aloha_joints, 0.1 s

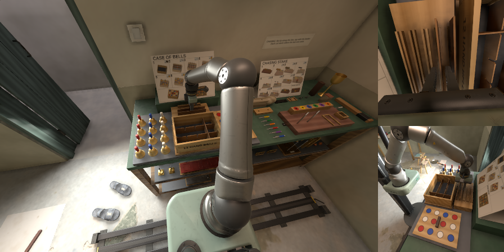R joints 15 41 24 87 -19 57 -76, 621 5 121, 0 0 -100, -100 0 0, 18. Torso joints 517. Camera 7 136 703, 62 -12 -77, -18 -98 0
[0.268, 0.709, 0.416, 1.515, -0.324, 0.988, -1.333, 0.16, 0.517]

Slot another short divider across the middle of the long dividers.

[0.268, 0.711, 0.415, 1.517, -0.325, 0.983, -1.332, 0.16, 0.517]
